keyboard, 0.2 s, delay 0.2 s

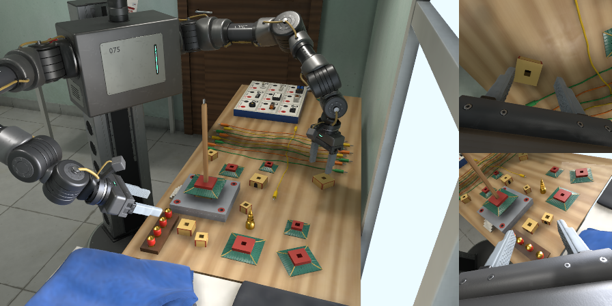R -187 602 783, 72 56 41, 49 0 -87, 71. L 299 690 1103, -6 100 -3, -49 0 87, 67. Base. Camera 762, 0 51 86, 100 -1 0

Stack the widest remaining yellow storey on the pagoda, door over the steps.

L> d1 f1 l1
